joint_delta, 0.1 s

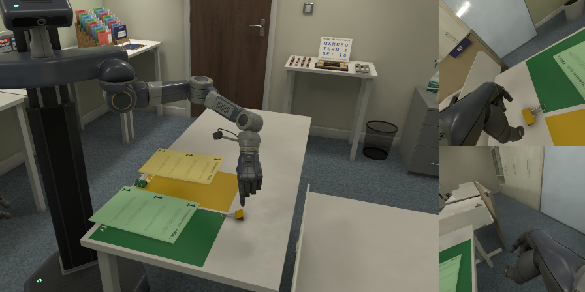R joints 75 65 -65 117 85 -67 50, 449 -163 982, 0 70 -71, 100 0 0, 17, tips 15 24 125, 15 69 125, 6 44 75, -10 40 66, -22 39 59. L joints 83 87 -94 73 115 -58 -49, 488 467 845, 0 0 -100, -86 51 0, 39, tips 15 -10 124, 15 -83 125, 6 -44 74, -10 -41 66, -21 -39 60. Torso joints 470. Base. Camera 1252 -64 1490, -77 45 -45, 49 87 3

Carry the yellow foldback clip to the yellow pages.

R499502502500501499501500t500500500i500500500m500500500r500500500l500500500 L505472468506481545496500t500500500i500500500m500500500r500500500l500500500 T499 B500500500
